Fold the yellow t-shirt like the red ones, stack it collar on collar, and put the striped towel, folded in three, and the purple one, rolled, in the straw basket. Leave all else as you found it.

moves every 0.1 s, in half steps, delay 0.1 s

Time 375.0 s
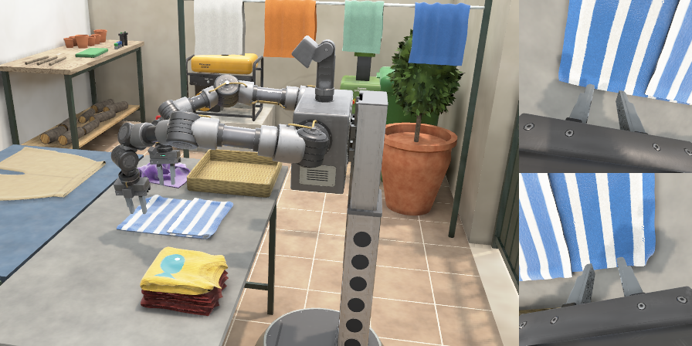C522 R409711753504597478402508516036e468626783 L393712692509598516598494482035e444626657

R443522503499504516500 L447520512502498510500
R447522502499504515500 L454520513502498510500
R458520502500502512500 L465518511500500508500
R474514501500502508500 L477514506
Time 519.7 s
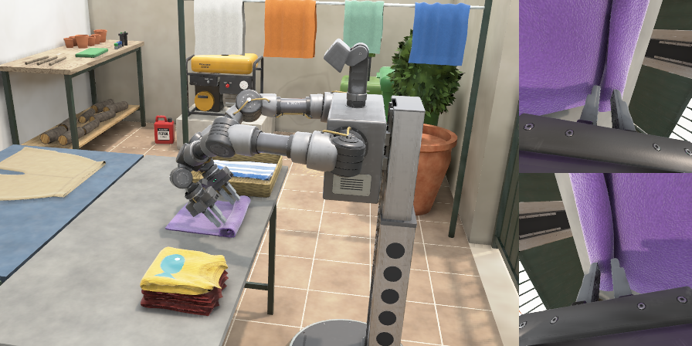C522 R479721738563576484424564509018e491632763 L469721691562578495576438482018e473631662

R476482504504502526500 L486482502504498522500
R486478502505502528508 L492478501504498526509
R496472501505502530500 L498472500505498528500
R502470500505502532506 L504470499505498530506
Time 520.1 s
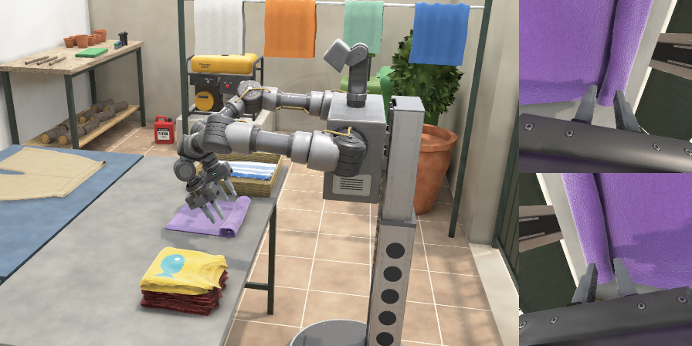C522 R475716739547587486413549512026e493626776 L467717692548587498586452482027e471625650

R506472499505502532500e520460568 L506472499505498530500
R510478498505502530504 L508478499505498530503e501466447
R510486498505502530500 L510484498505498530500
R510492498503502530500 L512492498505498530500
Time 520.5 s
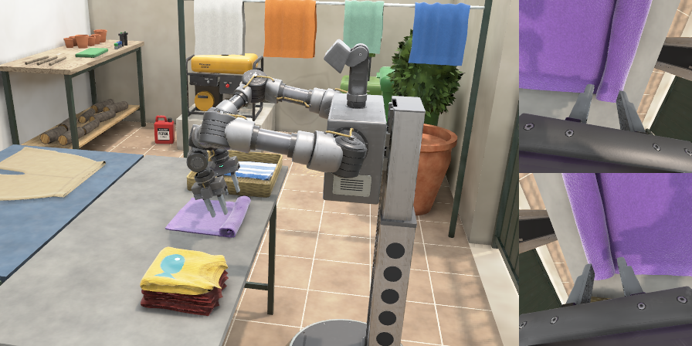C522 R477712738526596489405527515036e497619788 L468712691528596502595473482036e470618638

R514498498503502530500 L514498498505498530500
R518500497505502530503 L516500497505498530503
R520500497505502530500 L520500497505498530500
R524502496505502530500 L524502496505498530500
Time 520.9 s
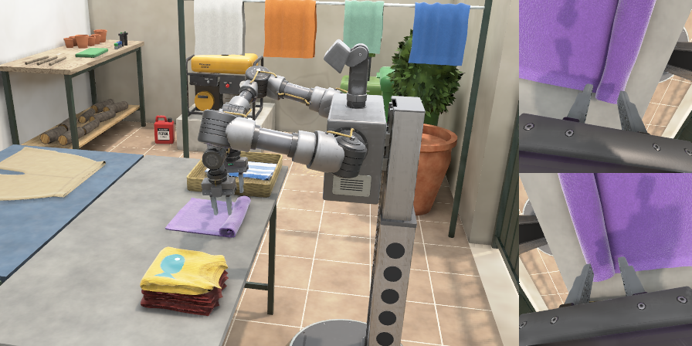C522 R480712738504600492402506516039e499617794 L471712691506600506598495483039e471616632

R526502496505502530500 L528504495505498530500
R528504495505502528500 L528504495505498530503
R528504495504502526500e495492485 L528504495504498526500
R526504496504502522503e494490477 L524504496504500522500
